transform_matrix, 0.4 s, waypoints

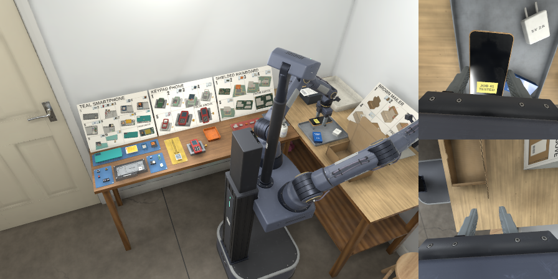R 613 -159 293, 0 22 -98, 100 0 0, 40. L 553 359 71, 0 0 -100, -6 -100 0, 67. Base. Camera -626 -873 1423, 23 68 -70, 94 -33 -1
right matrix: 0.004 1.000 -0.001 0.613 0.976 -0.004 0.220 -0.159 0.220 -0.002 -0.976 0.293; gripper: 0.040
left matrix: 0.998 -0.062 0.003 0.553 -0.062 -0.998 -0.001 0.359 0.003 0.001 -1.000 0.071; gripper: 0.067
base: 0.000 0.000 0.000

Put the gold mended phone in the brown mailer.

right matrix: 0.004 1.000 -0.001 0.613 0.976 -0.004 0.220 -0.159 0.220 -0.002 -0.976 0.292
left matrix: 0.872 -0.489 0.004 0.516 -0.489 -0.872 -0.001 0.258 0.004 -0.001 -1.000 0.116; gripper: 0.058
